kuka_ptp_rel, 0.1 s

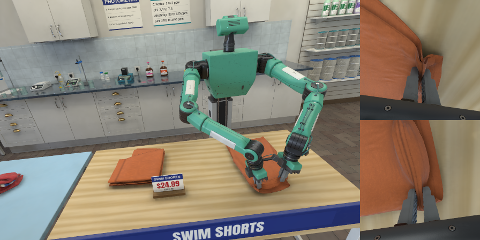R joints 71 18 -90 59 -94 68 -52, 713 -81 33, 0 20 -98, 100 5 1, 11. L joints 75 16 -100 63 91 -62 -41, 697 49 32, 1 -21 -98, 100 5 0, 7. Torso joints 708. Base. Camera 1348 -479 741, -90 8 -44, 12 99 -8

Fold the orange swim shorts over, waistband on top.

R: PTP_REL {A1 0.40, A2 0.28, A3 0.15, A4 0.83, A5 0.34, A6 0.80, A7 0.52}
R: GRIP(5.4)
L: PTP_REL {A1 0.42, A2 0.56, A3 0.10, A4 1.30, A5 -0.18, A6 -0.31, A7 0.78}
L: GRIP(4.9)
